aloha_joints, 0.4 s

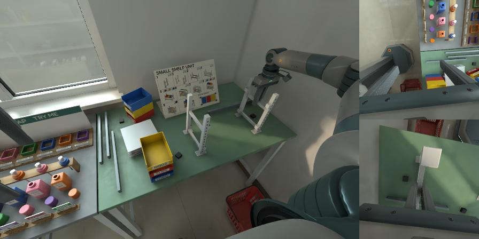R joints 93 73 -107 65 -83 78 -6, 552 -721 160, 0 0 -100, 5 100 0, 12. L joints 114 47 -86 130 -64 96 -6, 423 200 408, 0 0 -100, 100 -1 0, 128. Torso joints 754. Base. Head -26 45. Camera 128 -37 702, 64 -31 -71, -44 -90 0
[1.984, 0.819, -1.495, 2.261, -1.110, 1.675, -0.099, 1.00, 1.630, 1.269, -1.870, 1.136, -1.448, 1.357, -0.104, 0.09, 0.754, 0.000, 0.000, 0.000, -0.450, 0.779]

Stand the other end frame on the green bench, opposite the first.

[1.984, 0.821, -1.494, 2.262, -1.109, 1.675, -0.099, 1.00, 1.631, 1.269, -1.869, 1.136, -1.448, 1.361, -0.103, 0.00, 0.754, 0.000, 0.000, 0.000, -0.450, 0.779]
